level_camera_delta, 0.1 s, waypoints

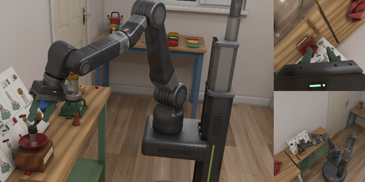R -295 511 946, -36 92 -17, -59 -37 -72, 49. Base. Camera 737, 2 39 92, 100 -5 0

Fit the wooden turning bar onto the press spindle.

R500610450541453511500 B500500500
